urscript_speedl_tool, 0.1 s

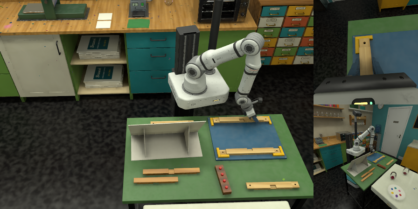R 624 1426 1331, 57 82 1, 3 0 -100, 35. Base. Camera 1470, -1 70 72, 100 1 0

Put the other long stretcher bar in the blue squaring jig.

speedl(in_tool([-0.015, -0.004, 0.021, 0.00, 0.00, 0.00]), a=5)
rq_move(208)
set_base([0.000, 0.000, 0.00])
